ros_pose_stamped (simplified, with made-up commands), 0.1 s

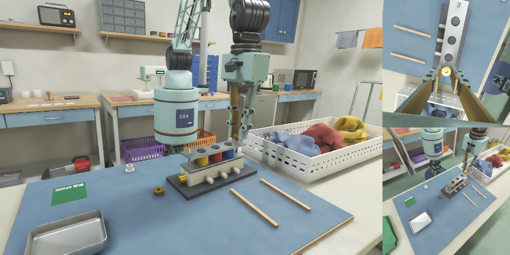R 749 -130 152, 0 0 -100, -99 -14 0, 27. Base. Camera 1240 -587 354, -83 47 -29, 49 87 3
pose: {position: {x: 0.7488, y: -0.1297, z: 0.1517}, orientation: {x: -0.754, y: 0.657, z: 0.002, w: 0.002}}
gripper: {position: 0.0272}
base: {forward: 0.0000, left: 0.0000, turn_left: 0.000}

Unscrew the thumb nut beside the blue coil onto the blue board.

pose: {position: {x: 0.7488, y: -0.1296, z: 0.1514}, orientation: {x: -0.851, y: 0.525, z: 0.002, w: 0.001}}
gripper: {position: 0.0245}
base: {forward: 0.0000, left: 0.0001, turn_left: 0.000}
